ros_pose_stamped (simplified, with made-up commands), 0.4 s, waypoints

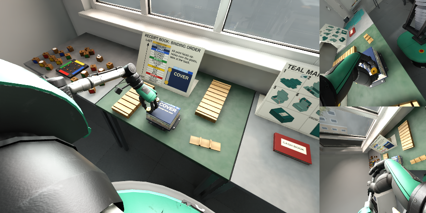R 424 -122 1338, -29 92 26, 70 38 -60, 19, tips 15 30 124, 24 64 125, 6 64 125, -10 40 66, -22 39 59. L 442 348 838, 0 1 -100, -9 100 1, 14, tips 18 -33 124, 26 -63 125, 5 -60 124, -10 -43 56, -22 -42 51. Base. Head 32 50. Camera 72 42 1443, 53 34 -78, 53 -85 -1
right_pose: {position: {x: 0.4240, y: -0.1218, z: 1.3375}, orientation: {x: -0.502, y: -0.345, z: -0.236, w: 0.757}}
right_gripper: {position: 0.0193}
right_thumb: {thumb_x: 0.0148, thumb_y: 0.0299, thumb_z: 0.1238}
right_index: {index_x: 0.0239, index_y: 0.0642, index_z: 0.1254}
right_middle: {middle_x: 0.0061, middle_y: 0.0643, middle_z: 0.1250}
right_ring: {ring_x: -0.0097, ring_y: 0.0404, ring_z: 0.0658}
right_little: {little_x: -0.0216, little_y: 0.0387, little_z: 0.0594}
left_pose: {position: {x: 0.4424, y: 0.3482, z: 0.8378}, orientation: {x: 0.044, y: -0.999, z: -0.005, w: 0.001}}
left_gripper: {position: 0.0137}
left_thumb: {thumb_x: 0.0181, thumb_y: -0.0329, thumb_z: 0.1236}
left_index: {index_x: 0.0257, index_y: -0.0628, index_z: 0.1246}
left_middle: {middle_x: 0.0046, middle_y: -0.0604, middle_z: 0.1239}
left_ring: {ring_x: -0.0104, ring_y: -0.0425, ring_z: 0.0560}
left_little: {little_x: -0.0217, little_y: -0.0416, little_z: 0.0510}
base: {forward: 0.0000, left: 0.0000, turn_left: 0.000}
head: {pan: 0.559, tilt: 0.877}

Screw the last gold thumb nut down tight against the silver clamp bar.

right_pose: {position: {x: 0.4239, y: -0.1227, z: 1.3375}, orientation: {x: -0.502, y: -0.345, z: -0.236, w: 0.757}}
right_gripper: {position: 0.0190}
right_thumb: {thumb_x: 0.0150, thumb_y: 0.0302, thumb_z: 0.1239}
right_index: {index_x: 0.0238, index_y: 0.0640, index_z: 0.1254}
right_middle: {middle_x: 0.0061, middle_y: 0.0641, middle_z: 0.1250}
right_little: {little_x: -0.0213, little_y: 0.0387, little_z: 0.0593}
left_pose: {position: {x: 0.4416, y: 0.3466, z: 0.8396}, orientation: {x: -0.042, y: -0.999, z: -0.004, w: 0.000}}
left_gripper: {position: 0.0000}
left_thumb: {thumb_x: 0.0178, thumb_y: -0.0700, thumb_z: 0.1046}
left_index: {index_x: 0.0202, index_y: -0.0422, index_z: 0.1167}
left_middle: {middle_x: 0.0052, middle_y: -0.0450, middle_z: 0.1167}
left_ring: {ring_x: -0.0107, ring_y: -0.0428, ring_z: 0.0556}
left_little: {little_x: -0.0213, little_y: -0.0415, little_z: 0.0512}
